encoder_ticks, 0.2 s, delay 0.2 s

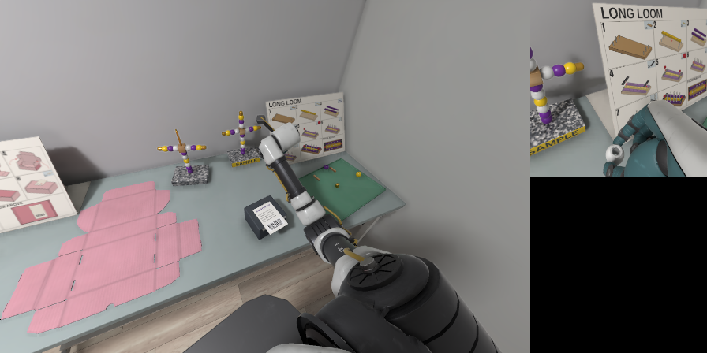R joints 29 29 97 6 -84 71, 580 -446 158, 41 20 -89, 44 -90 0, 10, tips 15 29 124, 15 63 125, 6 44 68, -10 41 61, -22 40 55. Torso joints 305. Base. Head -35 41. Camera 92 -54 628, 57 -43 -70, -58 -81 4
2383,2377,3156,2111,1090,2856,10,15,29,124,15,63,125,6,44,68,-10,41,61,-22,40,55,305,0,0,2048,1644,2518

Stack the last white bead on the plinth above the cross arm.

2528,2217,3082,2013,1049,2731,0,16,41,121,17,51,122,6,44,64,-10,43,56,-21,42,52,305,0,0,2048,1643,2518
